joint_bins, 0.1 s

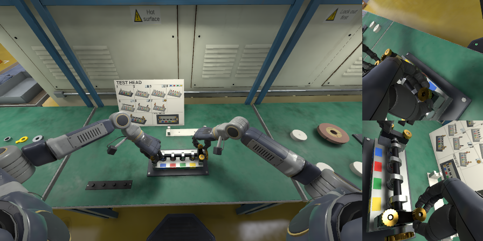R joints 57 55 -93 101 64 -58 -17, 450 -106 122, 0 -1 -100, 53 85 -1, 19, tips 14 30 124, 24 64 125, 6 64 125, -10 42 57, -22 41 51. L joints 51 71 -102 91 107 -68 -78, 392 126 121, 1 1 -100, 37 93 1, 18, tips 16 -30 124, 24 -63 124, 7 -64 125, -10 -41 57, -22 -41 51. Torso joints 652. Base. Camera 111 -1 710, 66 -1 -75, -2 -100 0

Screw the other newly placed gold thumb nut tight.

127 115 127 138 85 113 179 11 128 128 128 128 128 128 128 128 128 128 128 128 128 128 128 113 131 129 116 132 109 98 8 128 128 128 128 128 128 128 128 128 128 128 128 128 128 128 128 128 128 128
